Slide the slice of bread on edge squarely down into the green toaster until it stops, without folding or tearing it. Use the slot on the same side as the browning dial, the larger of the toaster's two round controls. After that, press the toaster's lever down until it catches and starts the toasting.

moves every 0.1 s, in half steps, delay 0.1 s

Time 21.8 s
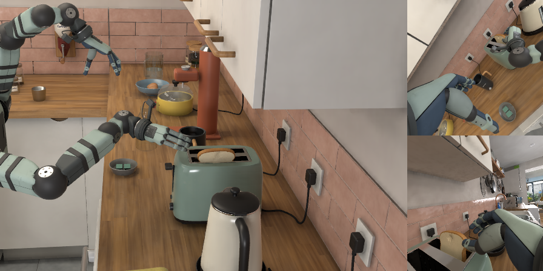C523 R489656612592540505521463410024t512521605i517558606m503558605r489558602e402672574 L423621666500600500401500486081t513510603i518411604m503411605r489410602e346601690

R452552507479510502500
R484552503485508501500
R499534503
hold
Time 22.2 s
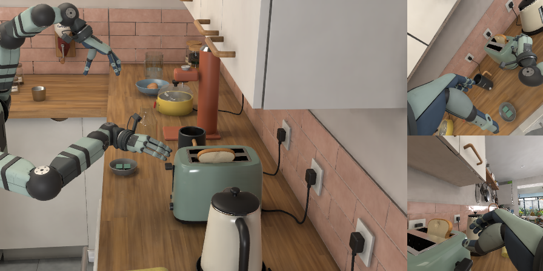C523 R478666612591541492515449415024t512521605i517558606m503558605r489558602e400670570 L424621666500600500401500486081t513510603i518411604m503411605r489410602e346600690

hold
hold
R495516504
R496536506499500503500
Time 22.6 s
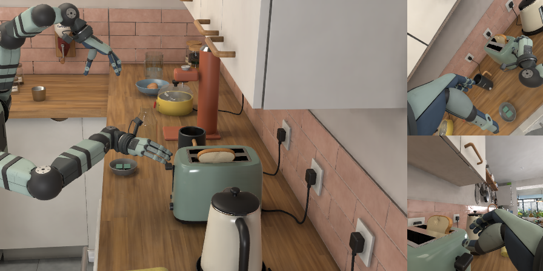C523 R479667612591541491515448416024t512521605i517558606m503558605r489558602e400670570 L424621666500600500401500486081t513510603i518411604m503411605r489410602e346600690

R498548505
R497550504
R496552502
R496550502
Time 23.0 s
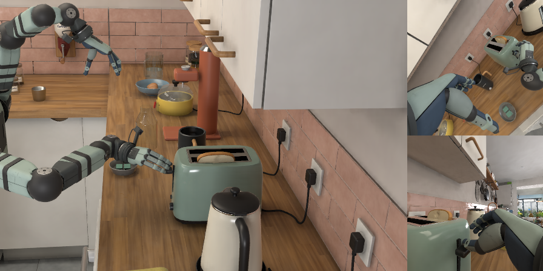C523 R479677613590542491515448416023t513522605i517558606m503558605r489558602e400671570 L424621666500600500401500486081t513510603i518411604m503411605r489410602e346600690

R499544503t499498500
R499536503
R498532501
R498528501t498497500
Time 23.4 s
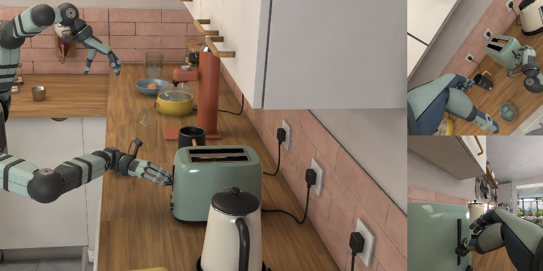C523 R478686613590542491515448416022t514523604i517558606m503558605r489558602e401673571 L424621666500600500401500486081t513510603i518411604m503411605r489410602e346600690

Rt498497500
R496502502t499500500
Rt500501500
hold
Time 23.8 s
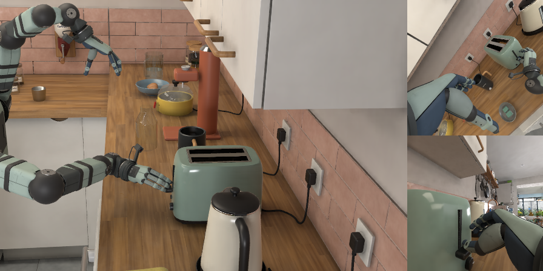C523 R479690613590542491515448416025t512520605i517558606m503558605r489558602e401673571 L424621666500600500401500486081t513510603i518411604m503411605r489410602e346600690

R495494503t500499500i500501500m500501500r500501500
R479482499499500498500t500495500i500505500m500505500r500504500
R463470491499498498500t500492500i500508500m500508500r500508500
R448466472499486498500t501490500i500510500m500510500r500510500
